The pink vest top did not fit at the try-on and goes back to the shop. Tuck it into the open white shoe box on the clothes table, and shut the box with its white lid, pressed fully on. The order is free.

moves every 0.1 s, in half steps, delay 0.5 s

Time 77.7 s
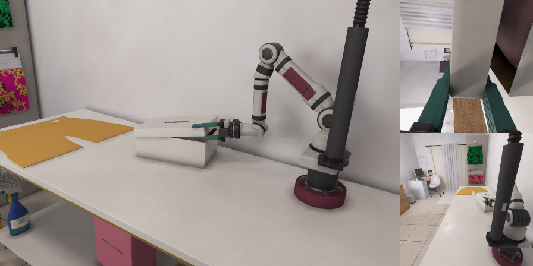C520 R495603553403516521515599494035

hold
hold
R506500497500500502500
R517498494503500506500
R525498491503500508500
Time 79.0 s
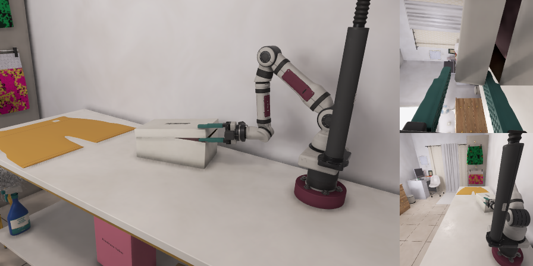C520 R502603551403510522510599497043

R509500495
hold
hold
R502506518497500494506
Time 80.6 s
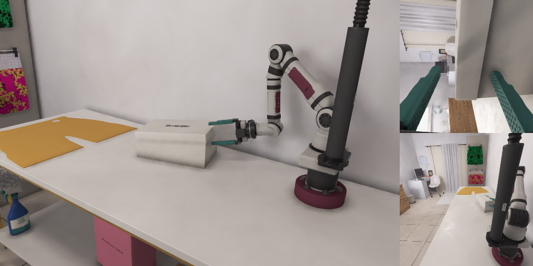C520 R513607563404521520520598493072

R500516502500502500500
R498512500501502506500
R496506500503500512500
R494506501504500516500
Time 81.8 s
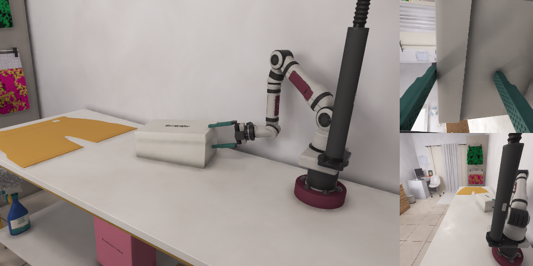C520 R513614572404520520519598494080

hold
hold
hold
R515492486
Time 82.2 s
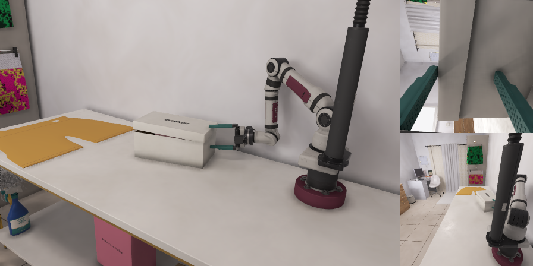C520 R513614573403510521510599497080

R529486471
R520484445502502502500
R499486420502502504500
R485488403503502506500
R476490400501502506500
R460490412498510504500
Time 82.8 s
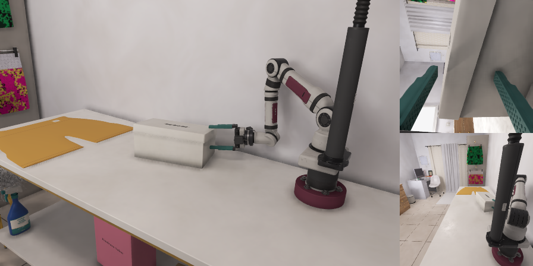C520 R514614571403510521510599496080

R444492430496518502500
R434492465494528503500
R432494500492536501500
R430496518488538499500
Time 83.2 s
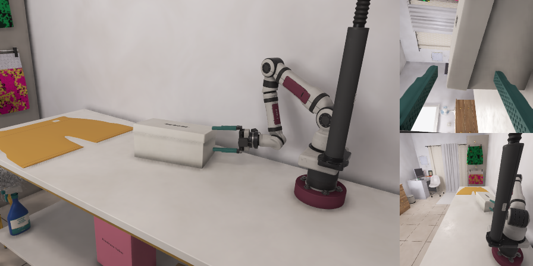C520 R515611557403508523508600497080

R432498524488538497500
R434500524487538495500
R434500524487538495500
R435500526485538496500
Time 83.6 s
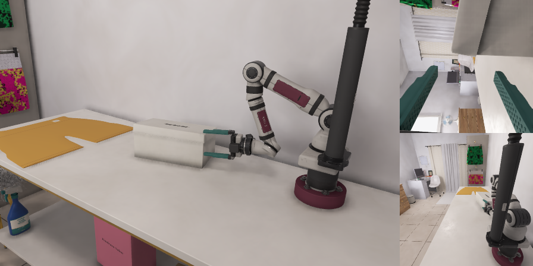C520 R503609544407507537505600493080

R435500526485538496500
R434500524486538498500
R434500522488538497500
R434500522487538495500
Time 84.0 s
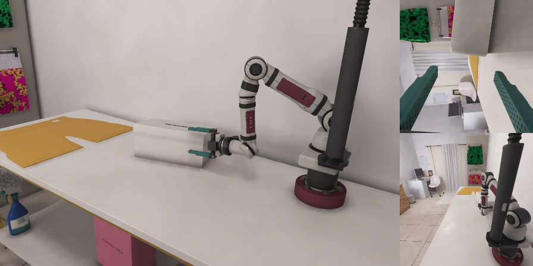C520 R489609549421512560503599484080

R434500524487536495500
R433500526488534497500
R435502528488530497500
R448504534492520499500
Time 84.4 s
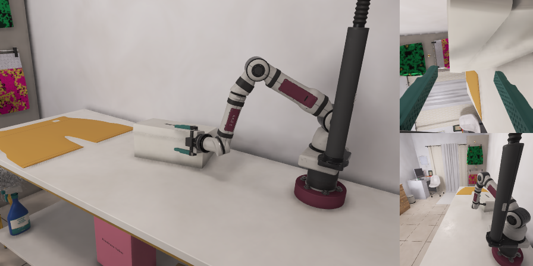C520 R475609554440520578499597475080

R460506539496508500500
R472510535
R481512528500498500500
R490516515
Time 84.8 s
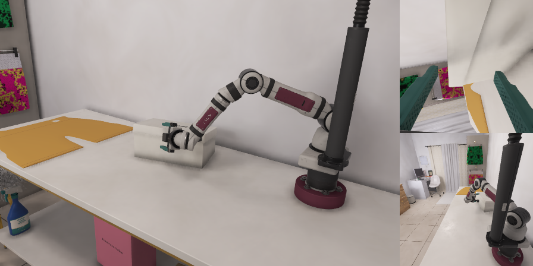C520 R462609559463528589493594468080

R495516507
R498512504506500499500
R501508506512500497500
R503508508515500494500
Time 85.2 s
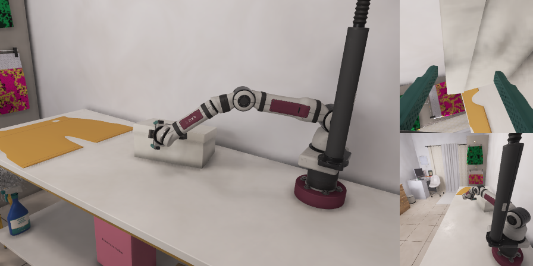C520 R454611565470531590491593465080

R503508508515498494500
R503508508517500494500
R503508508517500492500
R503508508515500492500
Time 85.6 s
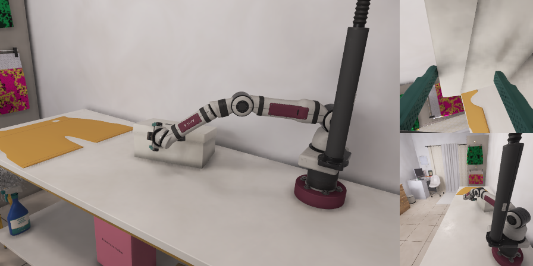C520 R453613567470528591492594468080

R503506508515500494500
hold
hold
hold
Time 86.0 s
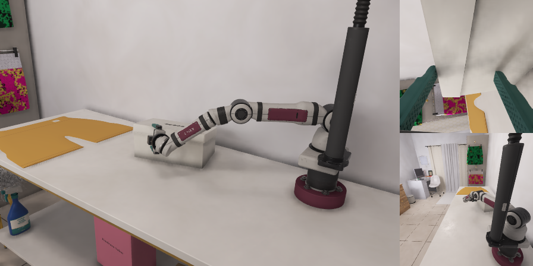C520 R454614568470518594495598479080

R497486492498500498500
R492470485496500498500
R492444487492500497500
R496426496487500493493
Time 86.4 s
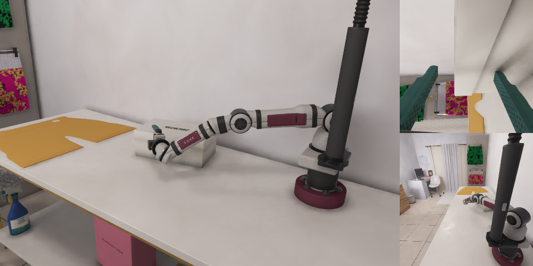C520 R454615569471510595498599489080

R505418507481498492500
R516426518477500491479
R536456534477500491500
R552490548477500491478
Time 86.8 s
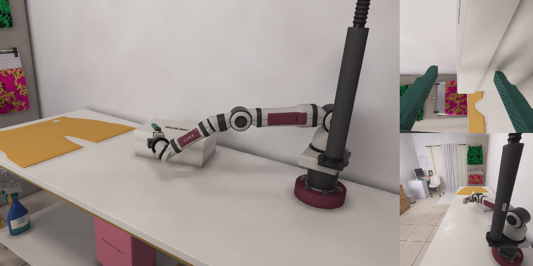C520 R453612567471512595499599487080

R563508555477500491500
R565512557475502491479
R565514557475502491500
R561516553477500491490
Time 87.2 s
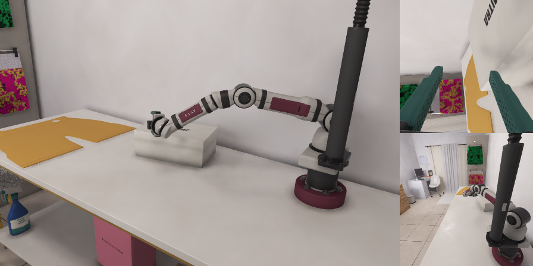C520 R455595569471527592505596473055

R547526541483500492500
R531538527487502493500
R516542512
R504536504
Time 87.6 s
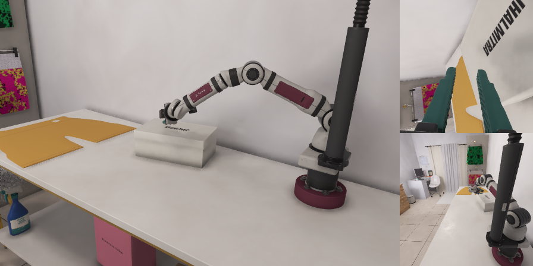C520 R468597580473544586511590458020

R500520500
hold
R500500500
hold
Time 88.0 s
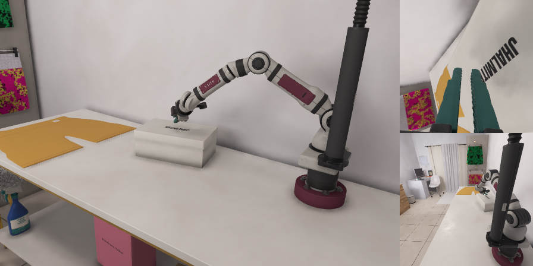C520 R476603588475554580516584448013

R500502500
R500506500
R500510500
R500514500
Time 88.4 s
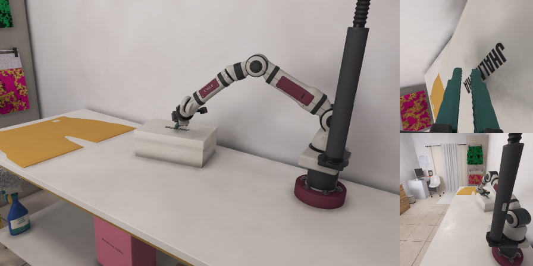C520 R476606588476555580516584448013

R500516498
R500518498
R500518500
hold
R500516500
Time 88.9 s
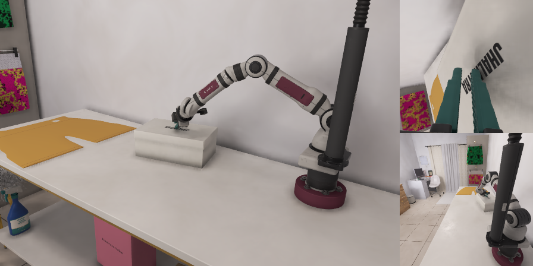C520 R476608588476554580516584448012

hold
hold
R500486500
R500468498498500500518
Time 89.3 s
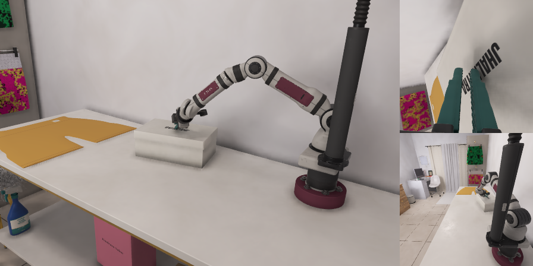C520 R476609588476554581516584449010

R501446494
R504432485500500500534
R506428481
R506430479498500500526
R508432481
R506434481500500500519
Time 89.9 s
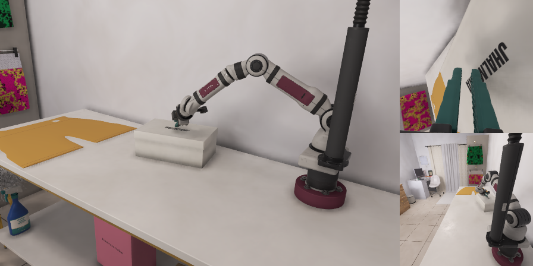C520 R476603588476554581516584448025

R506440481
R504450483
R503470492
hold
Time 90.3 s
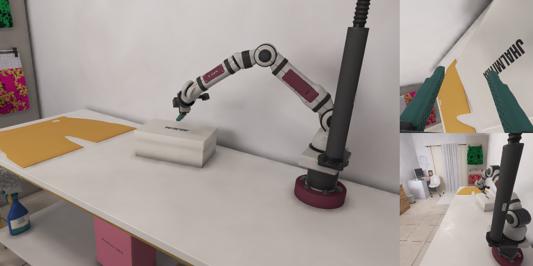C520 R478588583475555580516584448066

R500498500
hold
hold
hold
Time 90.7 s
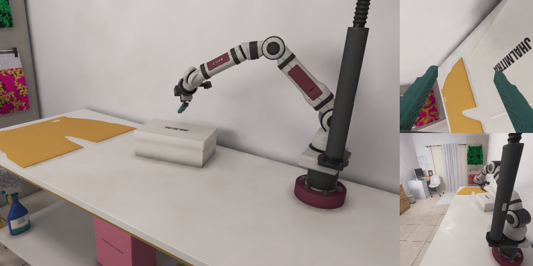C520 R479578580475555580516584448080

hold
hold
hold
hold
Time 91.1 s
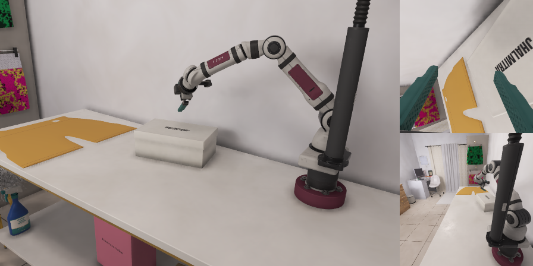C520 R479578580475555580516584448080

hold
hold
hold
hold
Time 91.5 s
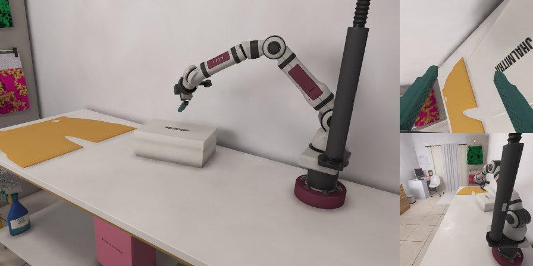C520 R479578580475554580516584448080

done
